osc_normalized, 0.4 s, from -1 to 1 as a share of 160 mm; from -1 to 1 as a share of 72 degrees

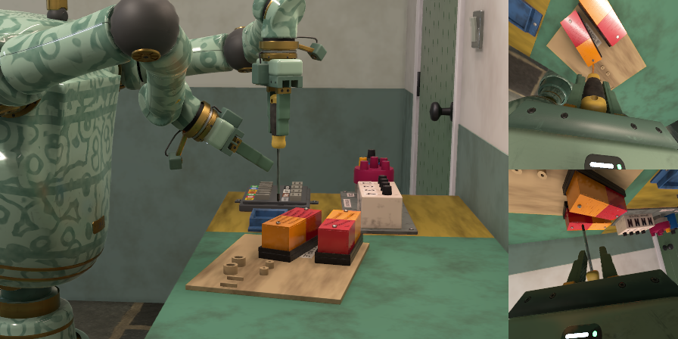R 472 -8 186, 75 37 -56, -44 90 0, 24. L 500 -7 249, 0 -1 -100, 48 -88 1, 30. Base. Camera 691 -1354 414, -17 97 -17, 99 17 0

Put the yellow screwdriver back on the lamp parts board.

[-0.012, -0.072, 0.135, 0.002, -0.014, 0.036, 0.56, 0.004, 0.000, 0.002, 0.001, 0.003, 0.004, 0.62, 0.000, 0.000, 0.000]
